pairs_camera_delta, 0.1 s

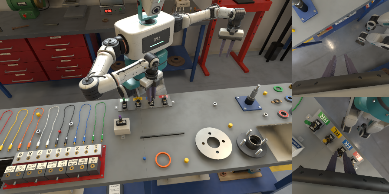R 33 5 1006, 3 68 73, 70 -53 47, 23. L 513 -280 1142, 3 68 73, -97 -16 20, 34. Base. Camera 797, -3 -68 -73

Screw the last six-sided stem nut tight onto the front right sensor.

R: position x=+0 y=+0 z=+0 rotation rx=-0.8 ry=-18.1 rz=-19.3 | L: position x=+0 y=+0 z=+0 | base forward=+0 left=+0 turn_left=+0.0
